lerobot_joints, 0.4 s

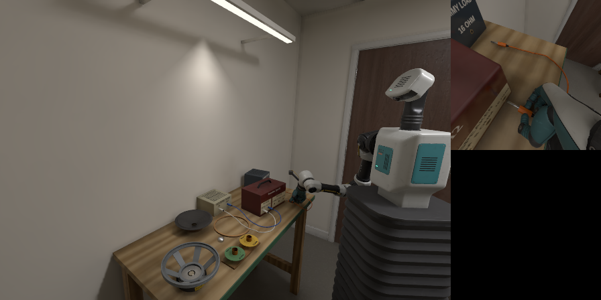R joints -15 21 119 -3 -99 143, 323 -390 25, 53 8 -84, -52 -75 -40, 3, tips 18 34 106, 19 58 108, 7 46 62, -10 43 56, -22 41 51. Torso joints 439. Base. Camera 681 849 646, 5 -98 -22, -100 -5 0
{"j1.pos": -14.9, "j2.pos": 21.4, "j3.pos": 119.0, "j4.pos": -3.0, "j5.pos": -98.7, "j6.pos": 142.5, "grip.pos": 3, "thumb_x.pos": 17.7, "thumb_y.pos": 33.7, "thumb_z.pos": 106.2, "index_x.pos": 18.5, "index_y.pos": 57.7, "index_z.pos": 108.3, "middle_x.pos": 6.5, "middle_y.pos": 45.7, "middle_z.pos": 62.1, "ring_x.pos": -10.5, "ring_y.pos": 42.9, "ring_z.pos": 55.8, "little_x.pos": -21.8, "little_y.pos": 41.5, "little_z.pos": 51.2, "t1.pos": 438.7, "forward.pos": 0.0, "left.pos": 0.0, "turn_left.pos": 0.0}

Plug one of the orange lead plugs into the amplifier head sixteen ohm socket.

{"j1.pos": -13.2, "j2.pos": 20.8, "j3.pos": 117.8, "j4.pos": -3.5, "j5.pos": -100.2, "j6.pos": 144.3, "grip.pos": 0, "thumb_x.pos": 18.2, "thumb_y.pos": 38.7, "thumb_z.pos": 104.1, "index_x.pos": 19.4, "index_y.pos": 52.2, "index_z.pos": 105.6, "middle_x.pos": 6.6, "middle_y.pos": 45.2, "middle_z.pos": 62.5, "ring_x.pos": -10.3, "ring_y.pos": 43.0, "ring_z.pos": 55.8, "little_x.pos": -21.3, "little_y.pos": 41.5, "little_z.pos": 51.3, "t1.pos": 438.7, "forward.pos": -0.1, "left.pos": 0.0, "turn_left.pos": 0.0}
